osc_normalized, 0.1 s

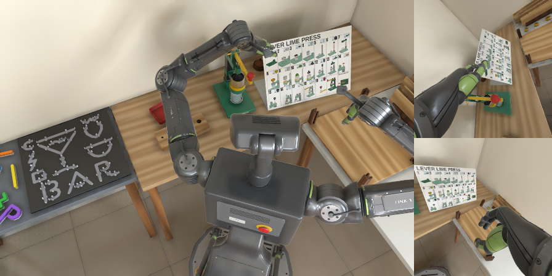R 342 -232 361, 9 24 -97, 94 -34 1, 30, tips 15 24 124, 24 70 125, 7 69 125, -10 41 66, -22 39 60. L 485 121 374, 1 8 -100, -91 41 2, 30, tips 65 -97 78, 27 -138 103, 4 -145 110, -18 -133 108, -40 -107 98. Base. Camera -470 -24 1309, 53 19 -83, 30 -95 -3

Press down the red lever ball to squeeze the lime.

[0.000, 0.000, 0.000, 0.000, 0.000, 0.000, 0.38, 0.000, 0.000, 0.000, 0.000, 0.000, 0.000, 0.000, 0.000, 0.000, 0.000, 0.000, 0.000, 0.000, 0.000, 0.000, 0.000, 0.000, 0.000, 0.000, 0.000, 0.000, 0.39, -0.007, 0.005, 0.014, 0.000, -0.005, -0.010, -0.002, -0.020, -0.024, -0.003, -0.009, -0.005, 0.009, -0.013, -0.013, 0.000, 0.000, 0.000]
